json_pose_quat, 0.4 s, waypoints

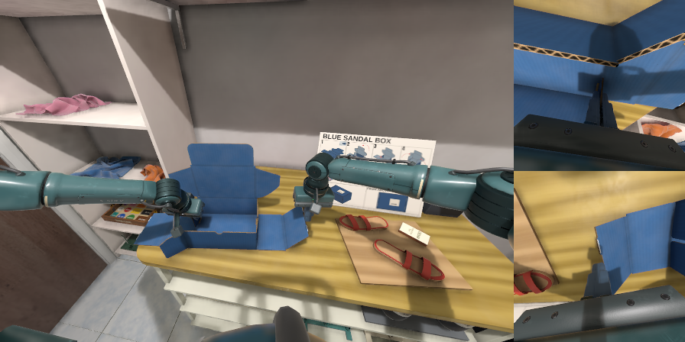R 521 -98 81, 1 -1 -100, -13 99 -1, 0. L 490 301 49, 39 3 -92, -7 100 0, 2. Base. Head 9 35. Camera 115 13 544, 81 13 -58, 15 -99 0
{"right": {"position": [0.521, -0.098, 0.081], "rotation": [0.006, -0.063, 0.998, -0.004], "gripper": 0.000}, "left": {"position": [0.490, 0.301, 0.049], "rotation": [0.202, -0.035, 0.979, 0.009], "gripper": 0.002}, "base": [0.000, 0.000, 0.000], "head": [0.154, 0.615]}

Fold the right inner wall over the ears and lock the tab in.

{"right": {"position": [0.521, -0.092, 0.083], "rotation": [0.005, -0.064, 0.998, -0.001]}, "left": {"position": [0.489, 0.301, 0.041], "rotation": [0.190, -0.034, 0.981, 0.009], "gripper": 0.000}, "base": [0.000, 0.000, -0.001]}
